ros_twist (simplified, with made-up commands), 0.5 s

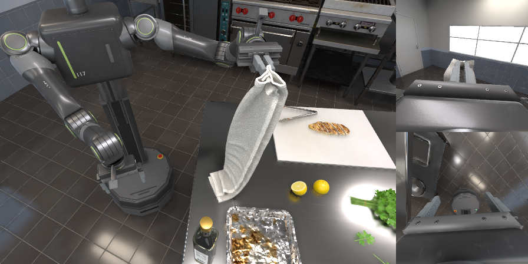R 601 8 146, 0 0 -100, 0 -100 0, 110. L 678 428 543, 94 -32 10, -32 -95 0, 9. Camera 1060 115 834, -64 23 -73, 35 94 -1

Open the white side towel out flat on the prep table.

right_twist: {linear: {x: -0.001, y: 0.002, z: 0.001}, angular: {x: 0.00, y: 0.00, z: 0.00}}
right_gripper: {position: 0.110}
left_twist: {linear: {x: 0.001, y: 0.001, z: 0.004}, angular: {x: 0.00, y: -0.01, z: 0.00}}
left_gripper: {position: 0.005}
